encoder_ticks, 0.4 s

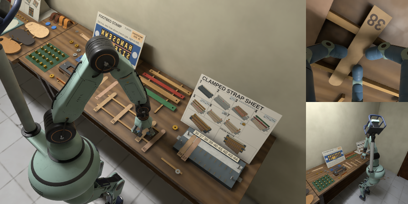R joints 29 26 131 15 16 -133, 296 -179 831, 1 0 -100, 1 100 0, 30, tips 0 -25 133, 19 12 132, -18 12 132. Torso joints 268. Base. Camera -191 -637 1954, 48 39 -79, 63 -77 0
2377,2345,3537,2219,2228,538,30,0,-25,133,19,12,132,-18,12,132,268,0,0,2048

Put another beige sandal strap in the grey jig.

2378,2314,3539,2198,2257,559,15,0,-21,131,17,9,130,-16,9,130,268,0,0,2048
